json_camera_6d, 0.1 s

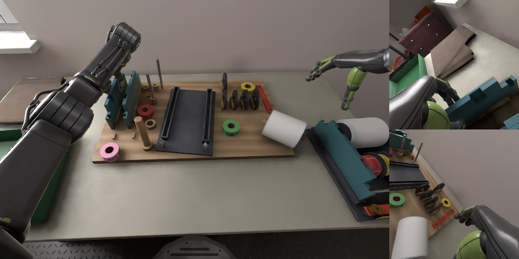R 354 -104 495, -4 57 82, -43 -75 50, 96, tips 15 -12 123, 21 106 124, 4 106 126, -12 107 122, -28 105 102. L -299 -148 689, 0 62 78, 100 -3 2, 30, tips 15 -25 124, 24 -69 125, 6 -69 125, -10 -40 66, -22 -39 59. Base. Head 0 52. Camera 546, 0 -62 -79
{"right": {"position": [0.354, -0.104, 0.495], "rotation": [-0.902, 0.331, -0.275, -0.429, -0.754, 0.497], "gripper": 0.096, "thumb": [0.015, -0.012, 0.123], "index": [0.021, 0.106, 0.124], "middle": [0.004, 0.106, 0.126], "ring": [-0.012, 0.107, 0.122], "little": [-0.028, 0.105, 0.102]}, "left": {"position": [-0.299, -0.148, 0.689], "rotation": [-0.035, -0.784, 0.620, 0.999, -0.026, 0.023], "gripper": 0.030, "thumb": [0.015, -0.025, 0.124], "index": [0.024, -0.069, 0.125], "middle": [0.006, -0.069, 0.125], "ring": [-0.010, -0.040, 0.066], "little": [-0.022, -0.039, 0.059]}, "base": [0.000, 0.000, 0.000], "head": [-0.001, 0.900]}

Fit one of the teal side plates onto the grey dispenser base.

{"right": {"position": [0.354, -0.104, 0.495], "rotation": [-0.902, 0.331, -0.275, -0.429, -0.754, 0.497], "gripper": 0.096, "thumb": [0.015, -0.013, 0.123], "index": [0.021, 0.106, 0.124], "middle": [0.004, 0.107, 0.125], "ring": [-0.012, 0.106, 0.122], "little": [-0.028, 0.105, 0.101]}, "left": {"position": [-0.299, -0.149, 0.689], "rotation": [-0.035, -0.784, 0.619, 0.999, -0.026, 0.023], "gripper": 0.022, "thumb": [0.015, -0.029, 0.124], "index": [0.024, -0.065, 0.125], "middle": [0.006, -0.064, 0.125], "ring": [-0.010, -0.040, 0.066], "little": [-0.021, -0.039, 0.059]}, "base": [0.000, 0.000, 0.000], "head": [-0.001, 0.900]}
